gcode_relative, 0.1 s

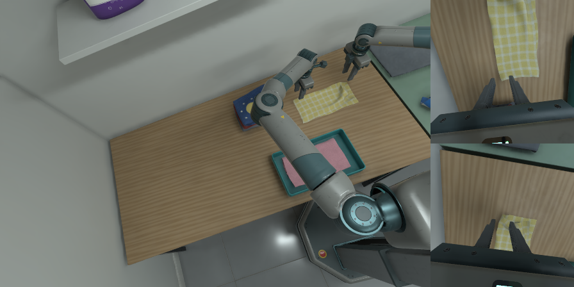R 721 -139 78, -1 0 -100, -100 -7 1, 40. L 705 121 79, 0 0 -100, -100 -6 0, 40. Base. Camera 74 494 1207, 40 9 -91, -24 -95 -20

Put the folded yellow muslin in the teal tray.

T1 G91 G1 X0.2 Y0.1 Z1.0 A0.0 B0.0 C-2.0 S39.9
T2 G91 G1 X-5.0 Y-0.7 Z0.3 A0.0 B0.0 C1.8 S39.9
